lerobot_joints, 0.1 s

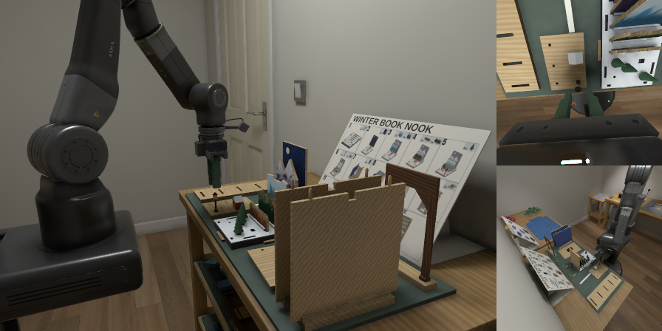R joints -27 28 114 0 38 28, 390 94 109, 0 -1 -100, -1 -100 1, 28. Torso joints 483. Base. Camera 143 -770 377, 36 90 -24, 92 -38 -3
{"j1.pos": -26.9, "j2.pos": 27.6, "j3.pos": 114.5, "j4.pos": -0.4, "j5.pos": 38.1, "j6.pos": 27.8, "grip.pos": 26, "t1.pos": 482.9, "forward.pos": 0.0, "left.pos": 0.0, "turn_left.pos": 0.0}

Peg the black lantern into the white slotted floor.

{"j1.pos": -27.3, "j2.pos": 28.5, "j3.pos": 114.5, "j4.pos": 0.1, "j5.pos": 37.1, "j6.pos": 27.8, "grip.pos": 26, "t1.pos": 482.9, "forward.pos": 0.0, "left.pos": 0.0, "turn_left.pos": 0.0}
